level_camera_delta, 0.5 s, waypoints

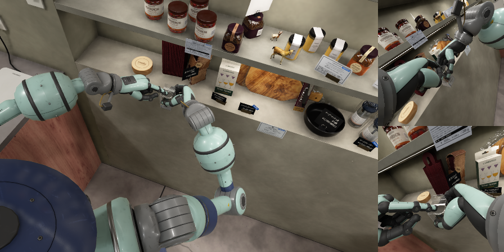R -22 768 650, -74 58 35, 43 0 90, 36, tips 13 20 124, 21 71 125, 4 73 125, -13 75 121. L -86 754 620, 31 94 15, -82 34 -45, 0, tips 33 -78 94, 30 -111 122, 5 -40 64, -10 -38 59. Camera 863, 6 82 56, 100 -7 0

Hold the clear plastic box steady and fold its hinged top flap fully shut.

R500498500500500500485t503525493i499485497m500492498r500497500 L501523507500500501500t500500500i498499497m500500500r500501500
